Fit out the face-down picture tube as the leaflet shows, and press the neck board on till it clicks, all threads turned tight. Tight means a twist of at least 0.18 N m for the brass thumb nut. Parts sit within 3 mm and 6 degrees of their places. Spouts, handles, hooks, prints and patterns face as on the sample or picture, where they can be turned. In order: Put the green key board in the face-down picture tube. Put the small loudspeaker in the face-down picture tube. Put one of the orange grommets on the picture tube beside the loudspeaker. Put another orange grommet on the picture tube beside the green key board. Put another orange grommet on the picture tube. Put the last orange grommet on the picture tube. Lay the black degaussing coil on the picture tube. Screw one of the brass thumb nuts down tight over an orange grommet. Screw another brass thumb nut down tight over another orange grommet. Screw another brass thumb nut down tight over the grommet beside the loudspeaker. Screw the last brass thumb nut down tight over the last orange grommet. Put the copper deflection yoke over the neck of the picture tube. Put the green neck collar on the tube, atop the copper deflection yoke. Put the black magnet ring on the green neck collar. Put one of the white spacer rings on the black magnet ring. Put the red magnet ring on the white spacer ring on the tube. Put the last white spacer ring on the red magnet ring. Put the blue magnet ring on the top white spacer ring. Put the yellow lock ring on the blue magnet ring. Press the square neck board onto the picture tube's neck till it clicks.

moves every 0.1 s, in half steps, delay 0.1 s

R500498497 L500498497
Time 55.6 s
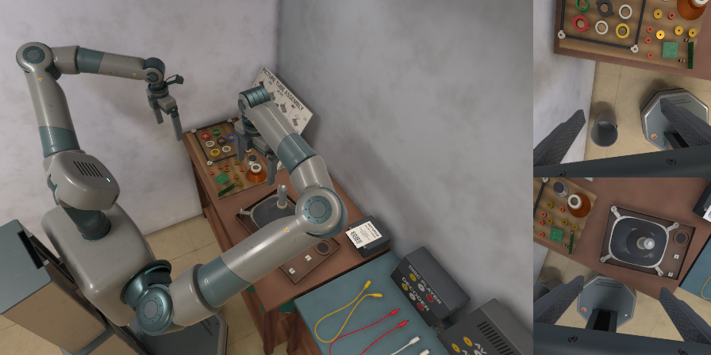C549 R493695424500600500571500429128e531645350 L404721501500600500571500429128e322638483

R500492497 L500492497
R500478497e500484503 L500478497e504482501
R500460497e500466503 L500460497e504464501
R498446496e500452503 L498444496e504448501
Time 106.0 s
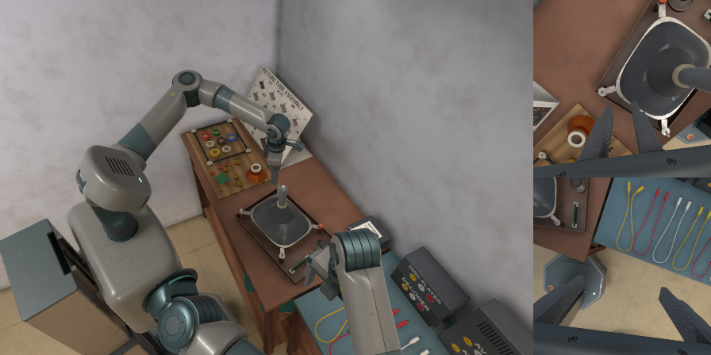C549 R539693318500600500563500422128e545665244 L508744459501600500485500401030e430664493

L380526570500492500500
L381532569500492500500
L383534567500492500500e377524531
L382538564499492502500e378524523
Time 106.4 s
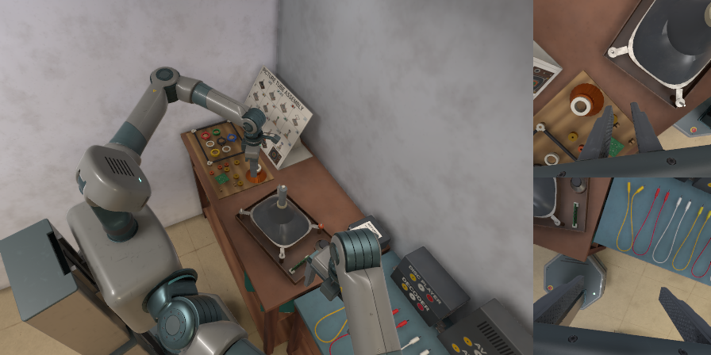C549 R539693318500600500563500423128e545665244 L485749473501600500491500400030e402669503

L383542563499492502500
L385548561500492503500
L386552559502492501500
L387556558502494501500
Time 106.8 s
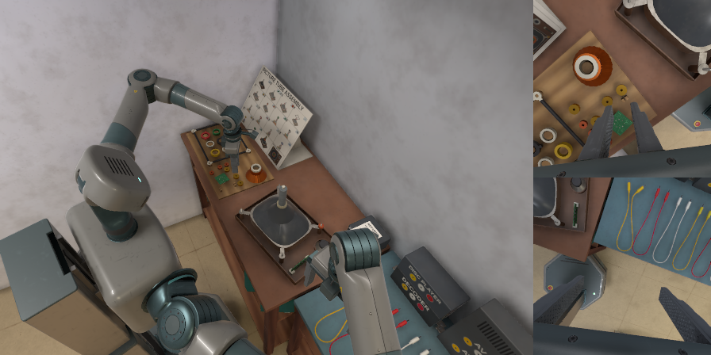C549 R539693318500600500563500422128e545665244 L467756483500600500495500400030e386673505

L391560556500494500500e390534493
L397568551e401532489
L410568543500496500500
L436562529
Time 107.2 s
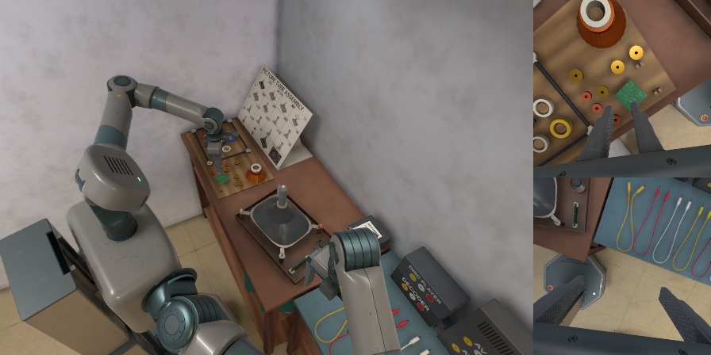C549 R538692318500600500563500423128e545665244 L448767493500600500499500400030e366679504

L461546518
L481528508
hold
hold
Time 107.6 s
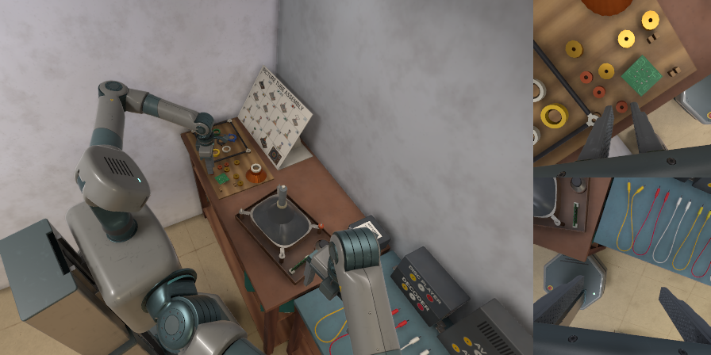C549 R538692318500600500563500422128e545665244 L439776497500600500500500400030e358683502

hold
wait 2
L501498498
L502498497
hold
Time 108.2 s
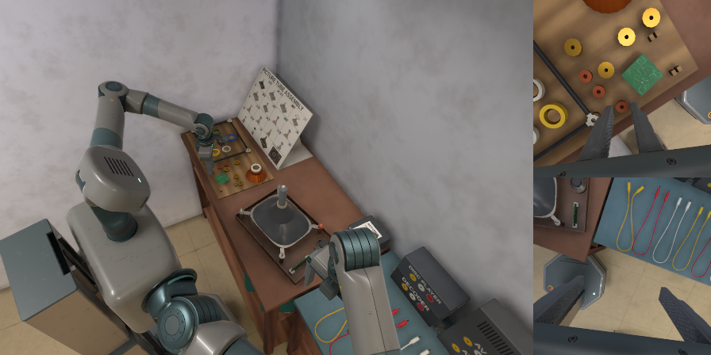C549 R539693318500600500563500423128e545665244 L439777497500600500500500400030e358683502

hold
hold
L500508500
L500518500
L498524499
